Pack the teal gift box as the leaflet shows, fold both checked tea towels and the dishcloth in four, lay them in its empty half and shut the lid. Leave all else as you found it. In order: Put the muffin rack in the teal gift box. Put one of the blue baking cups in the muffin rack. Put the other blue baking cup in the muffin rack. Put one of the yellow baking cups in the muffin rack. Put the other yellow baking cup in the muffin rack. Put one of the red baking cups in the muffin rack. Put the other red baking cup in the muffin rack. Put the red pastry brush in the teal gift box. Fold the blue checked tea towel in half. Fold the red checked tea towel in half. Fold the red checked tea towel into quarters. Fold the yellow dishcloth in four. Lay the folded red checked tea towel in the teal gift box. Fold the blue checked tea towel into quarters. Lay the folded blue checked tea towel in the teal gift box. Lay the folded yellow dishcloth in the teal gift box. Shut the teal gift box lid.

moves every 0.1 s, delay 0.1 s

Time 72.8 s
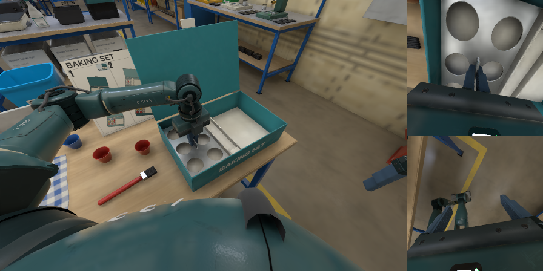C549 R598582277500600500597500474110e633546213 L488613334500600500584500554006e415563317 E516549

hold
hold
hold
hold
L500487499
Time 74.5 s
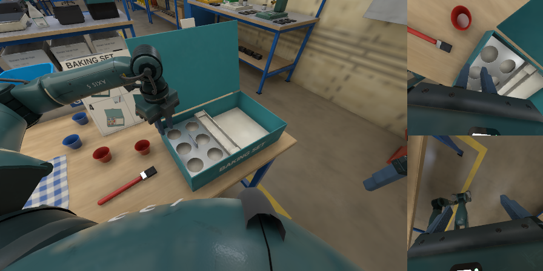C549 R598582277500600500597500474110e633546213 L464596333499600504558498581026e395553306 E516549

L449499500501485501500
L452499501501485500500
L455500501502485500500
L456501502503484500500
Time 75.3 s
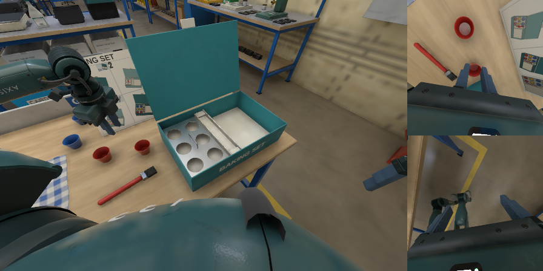C549 R598582277500600500597500474110e633546213 L418596334495599509513491599026e371540270 E516549

L450505504503485499500
L450505504503485500500e495491476
L452507504503485500500e497494481
L455508505503484500500e498494485
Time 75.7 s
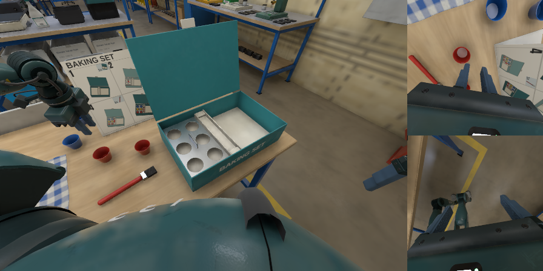C549 R598582277500600500597500474110e633546213 L399598335494599511493488599026e369536262 E516549

L457509504503484500500e499494489
L462510503503485499500e499497491
L466511503503485499500
L472512503503485500500
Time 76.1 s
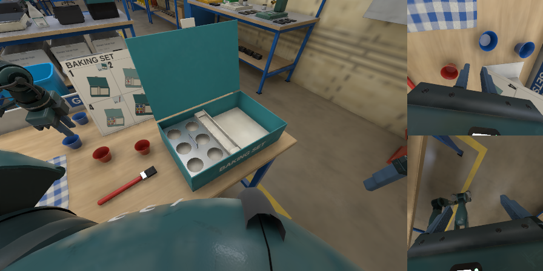C549 R598582277500600500597500474110e633546213 L381602336493599514470484594026e368534256 E516549

L478514502503485500500
L486515502503486500500
L493518501502489500500
L498521501501494500500
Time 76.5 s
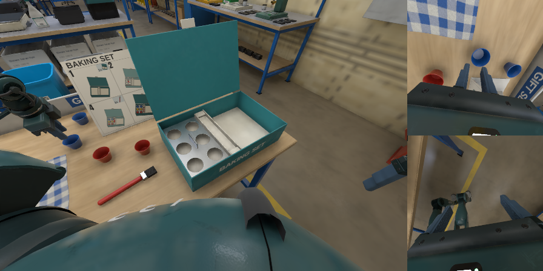C549 R598582277500600500597500474110e633546213 L370609337489598516448480583026e368534257 E516549

L499520500
L500512500
hold
L501500500
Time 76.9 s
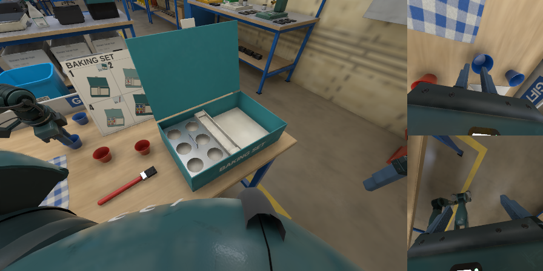C549 R598582277500600500597500474110e633546213 L370616337489598517445480581026e369535258 E516549

hold
L500500500
L499502500
L499505500500500500496
L500508500
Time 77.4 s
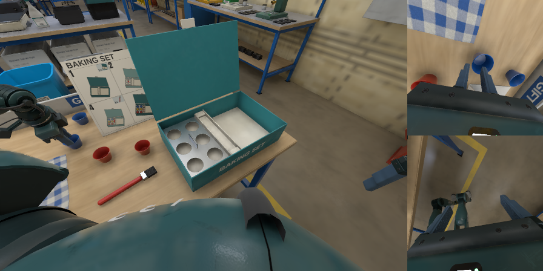C549 R598582277500600500597500474110e633546213 L370617337489598517445480581026e369535259 E516549

L500510499500500500497
L499511499
L499510500
L499508500
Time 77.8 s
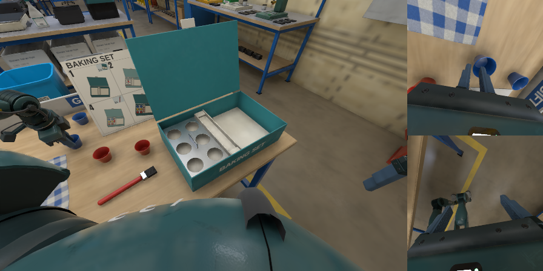C549 R598582277500600500597500474110e633546213 L370621337489598517445480581019e369536260 E516549

L499506500
hold
hold
hold
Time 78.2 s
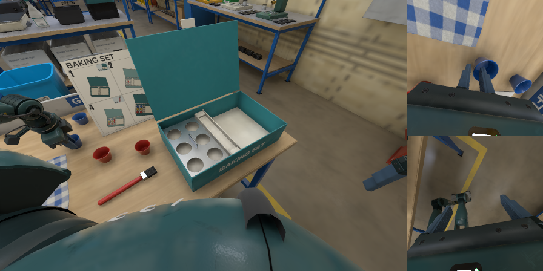C549 R598582277500600500597500474110e633546213 L370623337489598517445480581019e369536261 E516549

L500500500500500500494
hold
L500500500500500500495
hold
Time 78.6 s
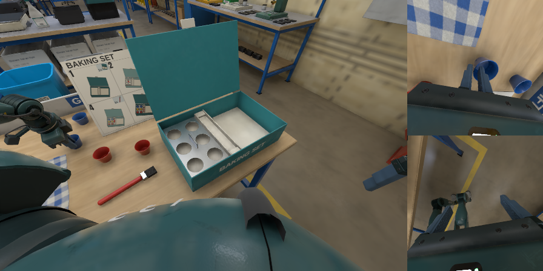C549 R598582277500600500597500474110e633546213 L370623337489598517445480581009e369536261 E516549

L500500500500500500497
hold
hold
L500500500500500500497
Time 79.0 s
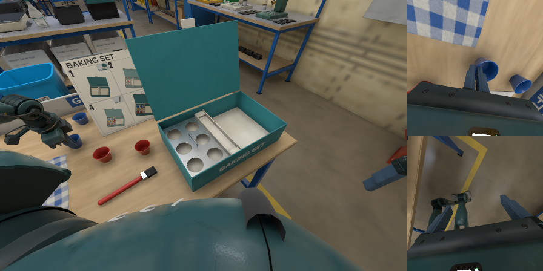C549 R598582277500600500597500474110e633546213 L370623337489598517445480581004e369536261 E516549

hold
hold
L500488500500500500504
L500477499
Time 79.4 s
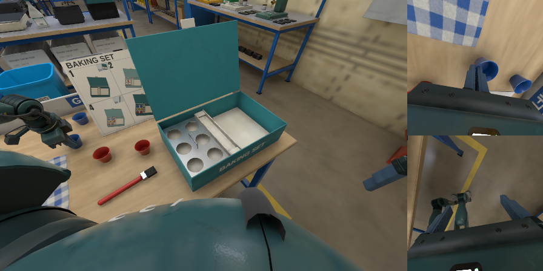C549 R598582277500600500597500474110e633546213 L370623337489598517445480581003e369536261 E516549

L502470499
L506469499
L514470499e499500492
L524473498
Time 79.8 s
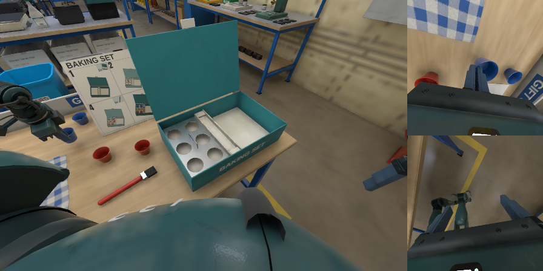C549 R598582277500600500597500474110e633546213 L371611337489598517445480581003e368534256 E516549

L535477496
L543479495
L548481496
L551485496499500499500
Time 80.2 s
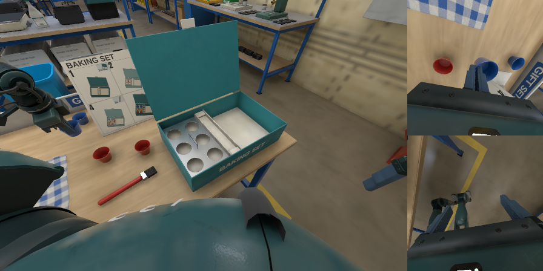C549 R598582277500600500597500474110e633546213 L385601335488598517445479581003e368534255 E516549

L551489496
L551491496
L548495497
L546498497
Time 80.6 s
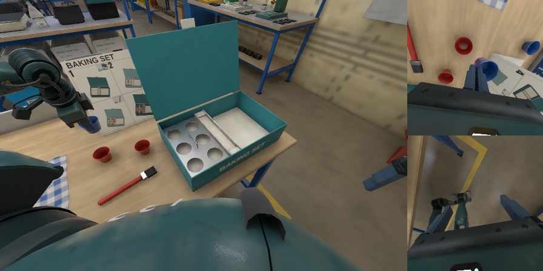C549 R598582277500600500597500474110e633546213 L407595334489598517445480581003e369537264 E516549

L547499497
L549498496
L551498496499501500500
L551499497e524515544
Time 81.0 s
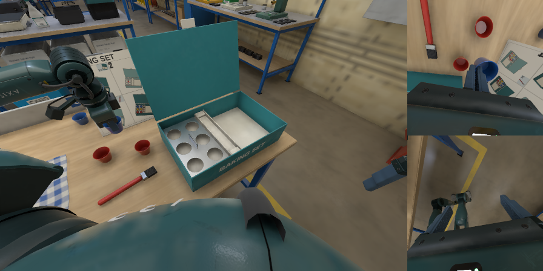C549 R598582277500600500597500474110e633546213 L428594333489598517445480581003e374544279 E516549

L551499498
L549499498
L546500500
L543500502
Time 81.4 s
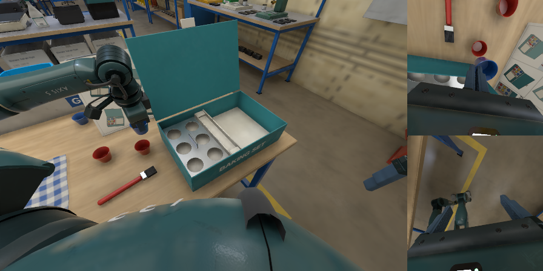C549 R598582277500600500597500474110e633546213 L453593332489598517445480581003e390552302 E516549

L538500505
L532501507e528497522
L524509511e521497515
L518518514e517503510
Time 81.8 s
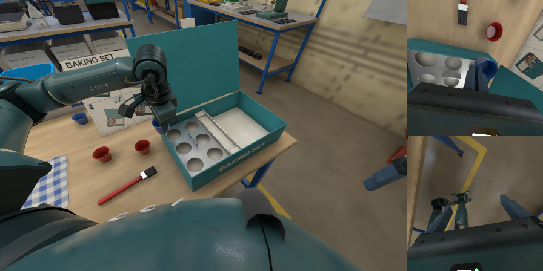C549 R598582277500600500597500474110e633546213 L468594335489598517445480581003e402552312 E516549

L511523513
L505521511
L501513506
hold
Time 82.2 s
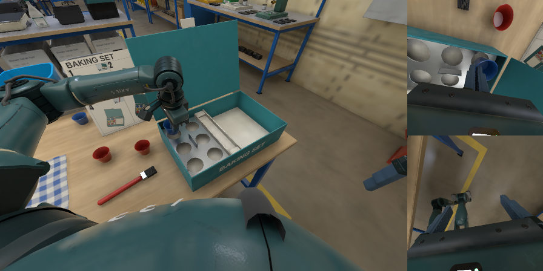C549 R598582277500600500597500474110e633546213 L472602340489598517445480581003e405555314 E516549

hold
hold
L500502500
L500506501
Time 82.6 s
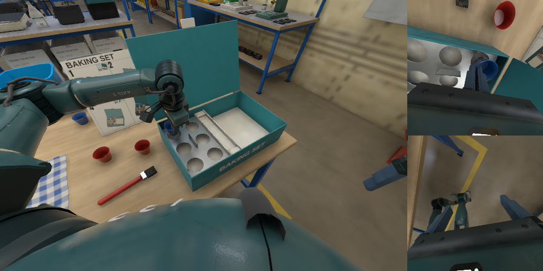C549 R598582277500600500597500474110e633546213 L472603340489598517445480581003e405556314 E516549

L500510501
L500511500
L500512500
L500512500
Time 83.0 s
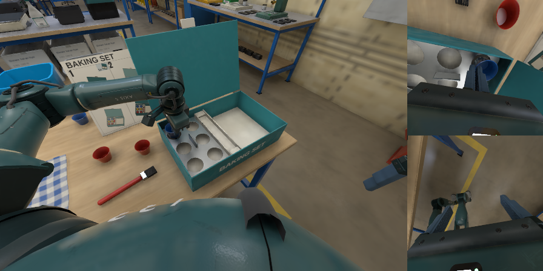C549 R598582277500600500597500474110e633546213 L472607341489598517445480581003e405557313 E516549

L500510500
L500507500500499500500
hold
hold
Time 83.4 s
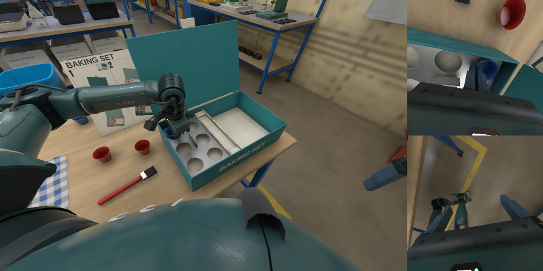C549 R598582277500600500597500474110e633546213 L472611341489598517445480581003e405559313 E516549

hold
L500501500
L500502500
L500504500
L500504500
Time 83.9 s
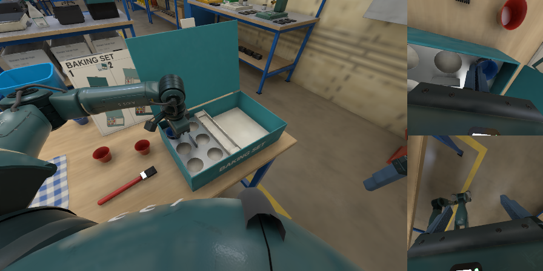C549 R598582277500600500597500474110e633546213 L472612341489598517445480581003e405559313 E516549

L500500500
hold
hold
hold
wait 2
